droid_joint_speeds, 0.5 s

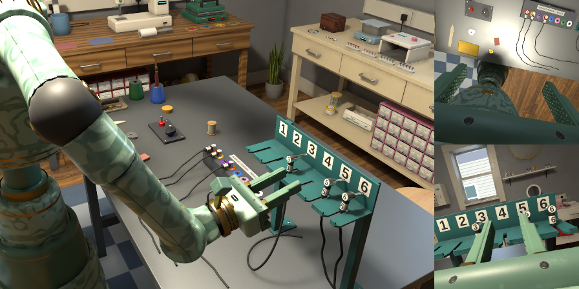R joints 17 88 -73 83 -66 -86 28, 418 -635 299, 97 -3 23, -3 -100 1, 36. L joints 134 4 -99 76 -88 115 -147, 409 -57 574, 1 0 -100, 0 -100 0, 110. Torso joints 455. Camera -13 -1125 760, 43 74 -52, 87 -49 2

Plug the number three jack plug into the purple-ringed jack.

[-0.06, 0.02, -0.01, 0.38, 0.13, -0.15, -0.29, 0.67, 0.00, 0.00, 0.00, 0.00, 0.00, 0.00, 0.00, 0.00, 0.000]
